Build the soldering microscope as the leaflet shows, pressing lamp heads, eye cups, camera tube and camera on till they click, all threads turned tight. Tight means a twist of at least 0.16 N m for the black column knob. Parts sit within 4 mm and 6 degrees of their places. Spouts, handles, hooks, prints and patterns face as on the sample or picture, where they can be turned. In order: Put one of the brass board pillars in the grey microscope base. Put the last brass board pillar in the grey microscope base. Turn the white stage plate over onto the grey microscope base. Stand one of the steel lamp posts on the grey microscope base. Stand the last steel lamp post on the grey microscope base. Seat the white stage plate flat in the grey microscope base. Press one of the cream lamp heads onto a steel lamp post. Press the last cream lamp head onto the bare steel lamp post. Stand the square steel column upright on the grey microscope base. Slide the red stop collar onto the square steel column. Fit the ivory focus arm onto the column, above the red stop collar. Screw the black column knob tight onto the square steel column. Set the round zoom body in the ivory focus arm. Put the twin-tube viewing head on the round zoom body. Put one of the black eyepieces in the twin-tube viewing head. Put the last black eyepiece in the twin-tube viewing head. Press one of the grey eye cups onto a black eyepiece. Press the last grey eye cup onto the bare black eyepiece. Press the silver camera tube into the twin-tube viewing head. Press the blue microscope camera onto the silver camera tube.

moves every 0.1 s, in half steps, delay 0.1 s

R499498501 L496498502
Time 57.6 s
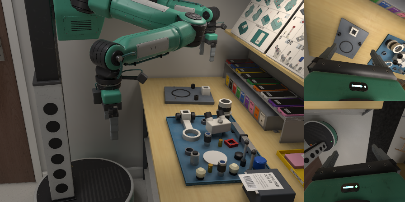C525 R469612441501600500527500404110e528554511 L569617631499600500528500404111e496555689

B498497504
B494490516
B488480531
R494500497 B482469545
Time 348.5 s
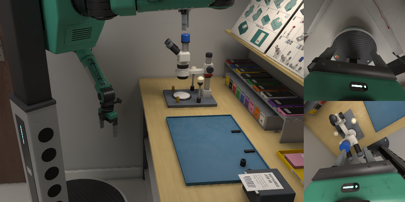C525 R537575612506600501473503404055e555525523 L441714603499600500568501427111e396608666

R491498381500500500500
R490502389
R490502400
R492504424
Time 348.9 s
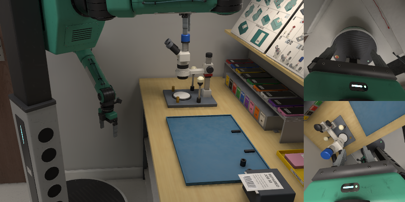C525 R536574587506600502473503404055e554525498 L441714603499600500568501427111e395608666

R493502449
R495500476
hold
hold
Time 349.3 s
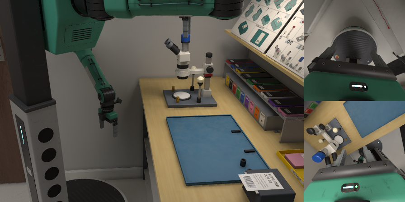C525 R535575577506600501473503404055e551526486 L441714603499600500568501427111e395608666

hold
R496498499
hold
hold
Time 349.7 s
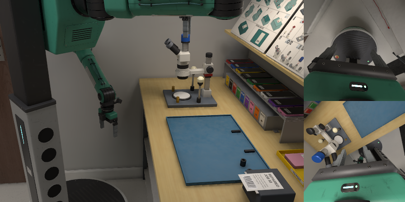C525 R535575577506600501473503404055e551526486 L441714603499600500568501427111e396608666

hold
hold
hold
hold
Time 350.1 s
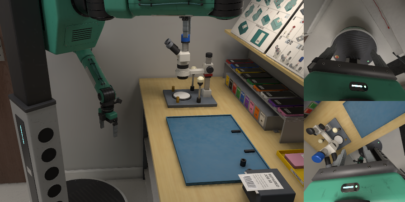C525 R535575577506600501473503404055e551526486 L441714603499600500568501427111e396608666

hold
hold
hold
hold
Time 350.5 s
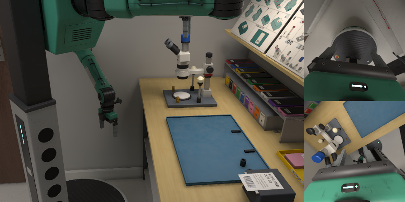C525 R535575577506600501473503404055e551526486 L441714603499600500568501427111e396608666

done
